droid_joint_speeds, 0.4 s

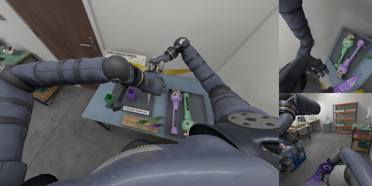R joints 39 45 -25 95 118 -94 -17, 424 -182 434, -59 40 -70, 39 90 18, 0, tips 15 39 124, 24 48 125, 6 49 125, -10 43 56, -22 42 51. L joints 87 14 -83 122 73 -56 -23, 338 -142 455, 47 -25 -85, 56 83 6, 33, tips 15 -23 124, 21 -71 125, 4 -70 125, -12 -71 122, -27 -73 109. Torso joints 873. Base. Head -16 57. Camera 117 -20 811, 52 -15 -84, -28 -96 0

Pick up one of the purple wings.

[-0.08, 0.10, 0.09, 0.01, 0.10, 0.07, 0.16, 0.99, 0.000, 0.000, 0.000, 0.000, 0.000, 0.000, 0.000, 0.000, 0.000, 0.000, 0.000, 0.000, 0.000, 0.000, 0.000, -0.11, -0.07, -0.23, -0.02, -0.31, 0.11, -0.04, 0.66, 0.000, 0.000, 0.000, 0.000, 0.000, 0.000, 0.000, 0.000, 0.000, 0.000, 0.000, 0.000, 0.000, 0.000, 0.000, 0.002, 0.000, 0.000, 0.000, 0.00, 0.00]
